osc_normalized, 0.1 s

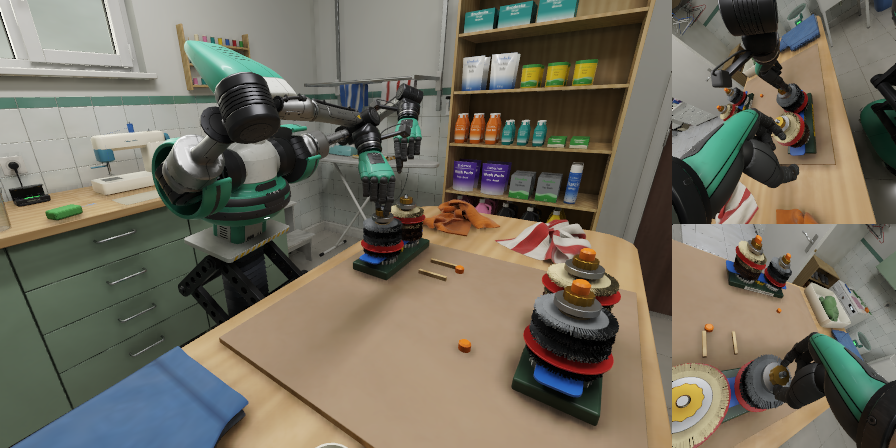R 464 1 168, 1 1 -100, 64 -77 0, 17, tips 11 25 124, 15 68 125, 6 45 63, -10 43 56, -22 42 51. L 431 221 228, 0 0 -100, -26 96 0, 28, tips 15 -17 124, 15 -76 125, 6 -44 74, -10 -41 66, -22 -39 60. Base. Camera 734 -709 413, -46 82 -35, 88 48 -3

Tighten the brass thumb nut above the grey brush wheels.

[0.003, -0.004, 0.001, -0.003, 0.001, 0.235, 0.64, -0.003, -0.006, 0.000, -0.004, 0.011, 0.000, 0.000, 0.000, 0.000, 0.000, 0.000, 0.000, 0.000, 0.000, 0.000, 0.000, 0.000, 0.000, 0.000, 0.000, 0.000, 0.41, 0.000, 0.000, 0.000, 0.000, 0.000, 0.000, 0.000, 0.000, 0.000, 0.000, 0.000, 0.000, 0.000, 0.000, 0.000, 0.000, 0.000, 0.000]
